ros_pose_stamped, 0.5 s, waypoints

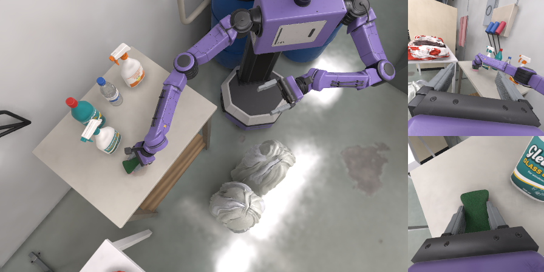R 565 -779 28, 25 -62 -74, -93 -37 0, 48. L 442 -212 281, 28 -96 0, -96 -28 0, 94. Camera 795 -492 1223, -25 3 -97, 13 99 0
right_pose: {position: {x: 0.5651, y: -0.7787, z: 0.0281}, orientation: {x: 0.774, y: -0.523, z: 0.295, w: 0.202}}
right_gripper: {position: 0.0481}
left_pose: {position: {x: 0.4421, y: -0.2122, z: 0.2812}, orientation: {x: 0.564, y: -0.427, z: 0.566, w: 0.424}}
left_gripper: {position: 0.0937}

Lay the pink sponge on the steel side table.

right_pose: {position: {x: 0.5626, y: -0.7614, z: 0.0453}, orientation: {x: 0.771, y: -0.528, z: 0.293, w: 0.204}}
right_gripper: {position: 0.0456}
left_pose: {position: {x: 0.4428, y: -0.2134, z: 0.2805}, orientation: {x: 0.564, y: -0.426, z: 0.565, w: 0.425}}
left_gripper: {position: 0.0940}
